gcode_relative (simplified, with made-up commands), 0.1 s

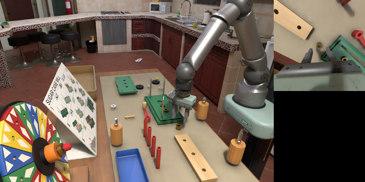R 487 97 74, 0 0 -100, 65 -76 0, 46. Base. Camera 848 803 592, -20 -87 -45, -98 22 1

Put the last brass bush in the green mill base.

G91 G1 X-0.3 Y0.3 Z-5.2
